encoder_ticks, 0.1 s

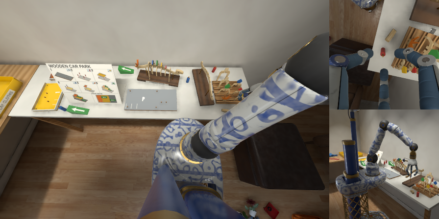R joints 45 16 -3 115 1 49 -39, 327 -292 219, 0 0 -100, 99 -17 0, 45, tips 0 -31 147, 26 15 147, -26 15 147. Torso joints 523. Base. Camera -1 154 783, 40 3 -92, 7 -100 0
2556,2231,2009,3359,2064,2603,1604,45,0,-31,147,26,15,147,-26,15,147,523,0,0,2048

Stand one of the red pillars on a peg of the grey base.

2556,2230,2009,3360,2063,2603,1605,46,0,-31,147,27,16,147,-27,15,147,523,23,-43,2068
